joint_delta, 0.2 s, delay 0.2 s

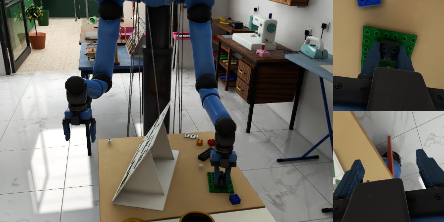R joints 3 29 86 0 -115 -3, 590 -244 153, 0 0 -100, 0 -100 0, 94. L joints 11 34 54 2 -78 -10, 658 326 29, 17 1 -99, 3 -100 0, 30. Torso joints 633. Base. Camera 1767 166 825, -91 -5 -41, -7 100 2

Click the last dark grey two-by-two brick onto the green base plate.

R499502495499502501500 L501508465501524498470 B500500500
